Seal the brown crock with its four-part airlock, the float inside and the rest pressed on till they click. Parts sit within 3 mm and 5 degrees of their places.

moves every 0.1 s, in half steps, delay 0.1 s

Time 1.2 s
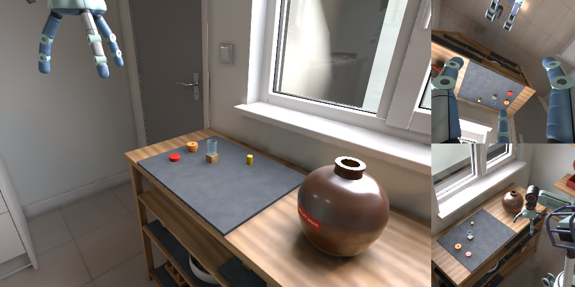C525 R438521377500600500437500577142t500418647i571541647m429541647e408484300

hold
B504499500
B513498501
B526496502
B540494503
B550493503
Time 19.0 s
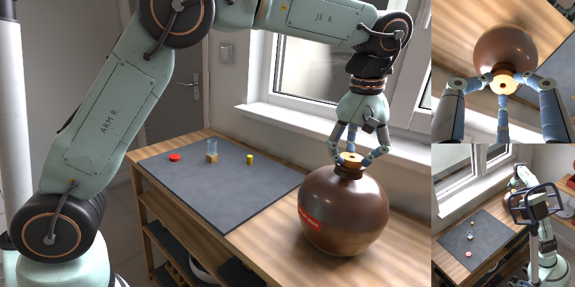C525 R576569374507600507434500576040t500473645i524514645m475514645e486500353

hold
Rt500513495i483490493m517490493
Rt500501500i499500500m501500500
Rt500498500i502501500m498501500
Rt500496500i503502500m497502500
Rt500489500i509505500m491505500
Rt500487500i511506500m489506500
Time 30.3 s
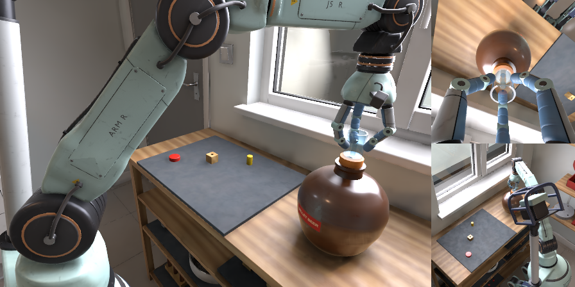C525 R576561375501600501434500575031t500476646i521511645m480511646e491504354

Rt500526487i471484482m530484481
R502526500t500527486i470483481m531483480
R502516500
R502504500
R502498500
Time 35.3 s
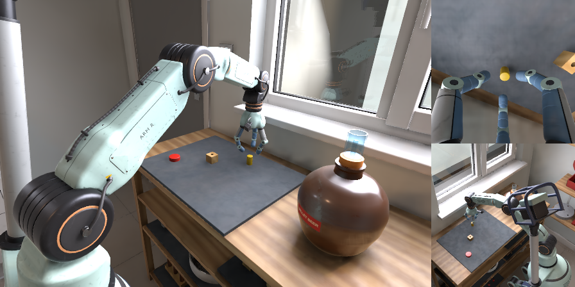C525 R533608466500600500434500575053t500466646i530517646m470517646e485525397

R500502498
R500500498
hold
hold
R498508502t500504500i497498500m504498500
R497514504
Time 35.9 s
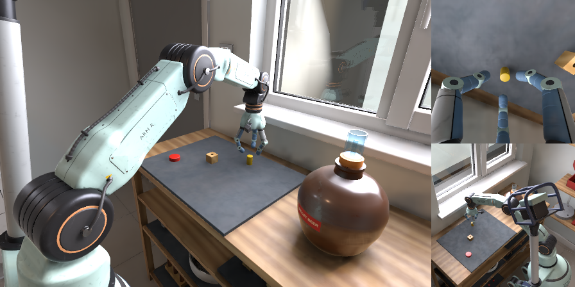C525 R533609466500600500434500575053t500466646i529517646m470517646e485525397

R495522505t500504500i497498500m504498500
R497526504t500504500i497498500m504498500
R498524502t500504500i497498500m504498500
R498520502t500504500i497498500m504498500
R498514502t500504500i497498500m504498500
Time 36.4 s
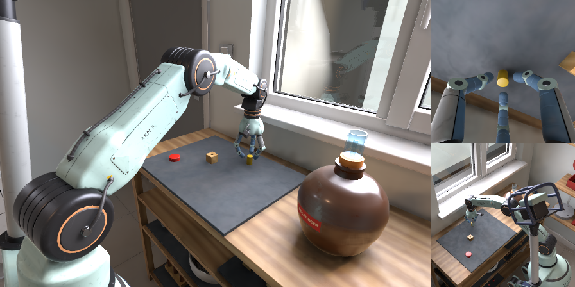C525 R532615467500600500434500575039t500473646i525514646m476514646e485527398

R500508500t500504500i497498500m504498500
Rt500504500i497498500m504497500
Rt500504500i497498500m504497500
R500500500t500504500i497498500m504497500
Rt500504500i496498500m504498500
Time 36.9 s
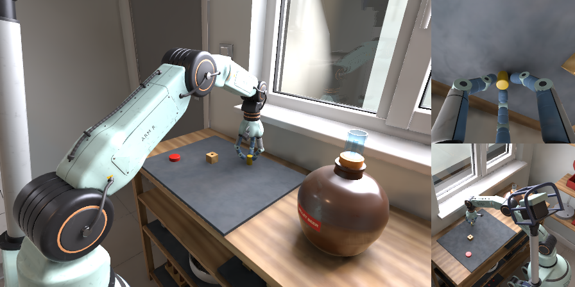C525 R532616467500600500434500575027t500479646i520511646m482510646e485528399

Rt500504500i501501500m504498500
Rt500504500m504498500
Rt500504500m504497500
Rt500499500m502499500
R500498500t500502499i495497499m504498498
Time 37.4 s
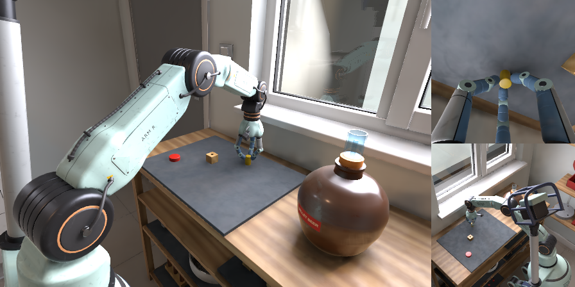C525 R532616467500600500434500575021t500485646i521512646m487508647e485528399

R500482500t500504498i492495497m507496496
R502462498t500503498i495497498m504498497
R505434489t500503498i495497498m504498497
R508414481t500504498i493497497m505497497
R514404468
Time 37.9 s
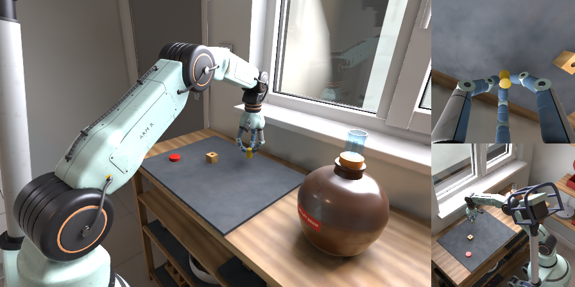C525 R533606465500600500434500575019t500485645i520511646m488507645e484525397

R519406457t500505498i492496497m506497497
R524410447i492495497m507497497
R527414440t500506497i491495496m508496496
R528420434i490494495m509496496
R531426430t500507497
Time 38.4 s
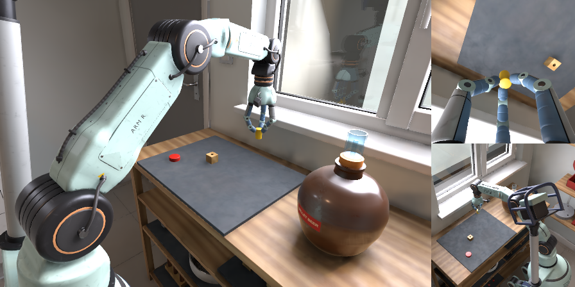C525 R539581452500600501434500575018t500485645i519511646m488506645e483514387

R533430425
R535432423
R536436421
R538440419
R538444417
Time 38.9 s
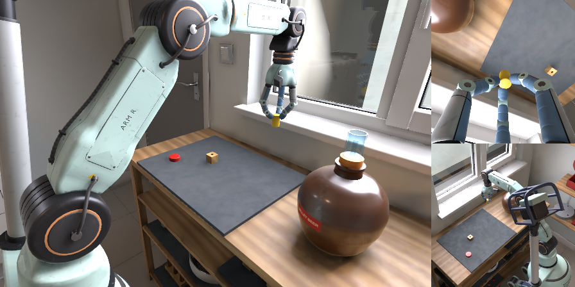C525 R548562431500600501434499575017t500486645i519511646m488506645e482505375

R540446414
R540446414
R540450414
R543452410
R543456410
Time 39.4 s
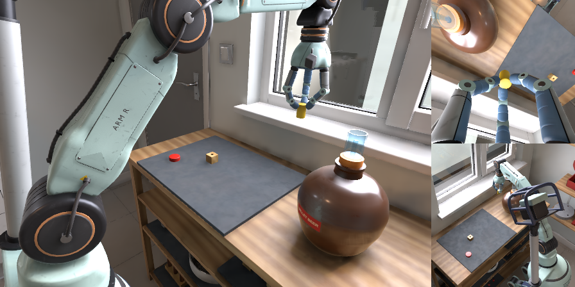C525 R558548407500600501434499575017t500486645i519511646m488506645e484502365

R543460410
R545462410
R547466411
R546472418
R541488438
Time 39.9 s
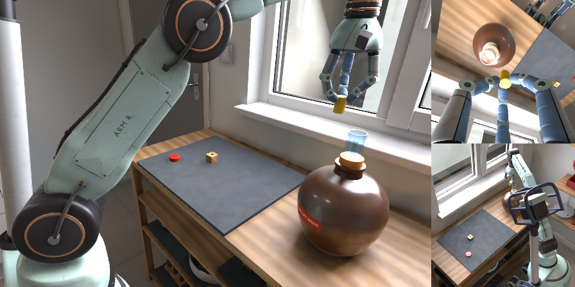C525 R570537382500600501434499575017t500486645i519511646m488506645e492505358

R531500460
R518508482
R505510495
R500506500i489494495m508497496
hold
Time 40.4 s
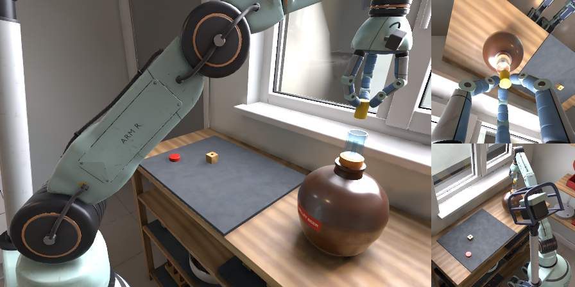C525 R576537375500600501434499575017t500486645i519511646m488506645e499510355

hold
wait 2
R504514500
R506528497
R504534498
R502534500
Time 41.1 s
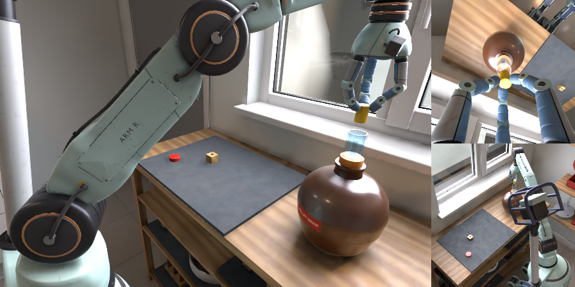C525 R576541375500600500434500575017t500486645i519511646m488506645e498509354

R500530500
R500526500
R500522500
R500520500
R500514500
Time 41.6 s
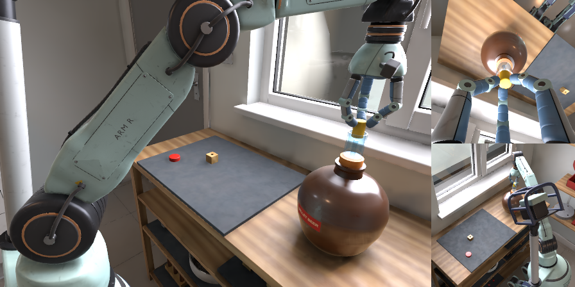C525 R577549374500600500434500575017t500486645i519511646m488506645e495506354

R500508502
R500504502m508498497
hold
hold
hold
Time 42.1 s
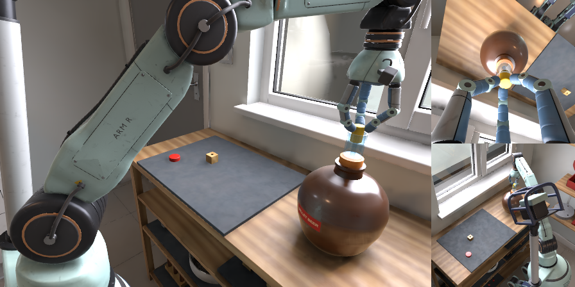C525 R577551375500600500434500575017t500486645i519511646m488507646e494506354

hold
Rt500503499i494496498m505499498
Rt500499500i500499500m501500500
Rt500498500i502501500m498501500
Rt500496500i503502500m496502500
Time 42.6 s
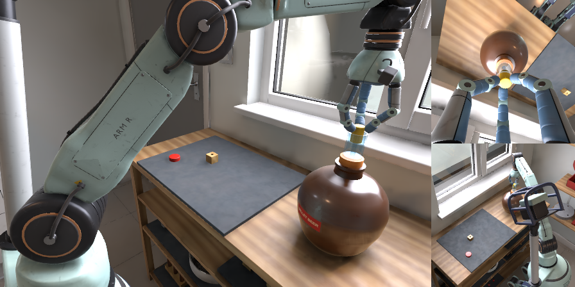C525 R577551375500600500434500575019t500485646i520511646m488507646e494506354

Rt500488500i509506500m487507500
Rt500476501i519511500m478513500
Rt500475501i519511500m478513500
Ri510506500
hold
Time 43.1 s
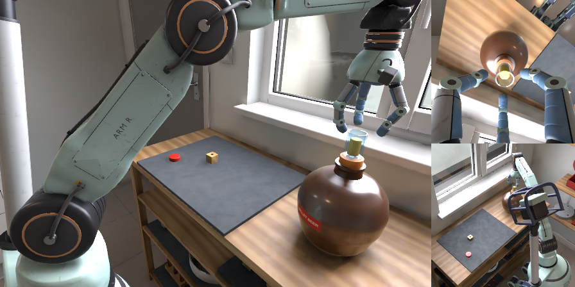C525 R577551375500600500434500575068t500459647i538522647m465520646e494506354

Rm497502500
hold
hold
R491486507
R480472517
R456472536
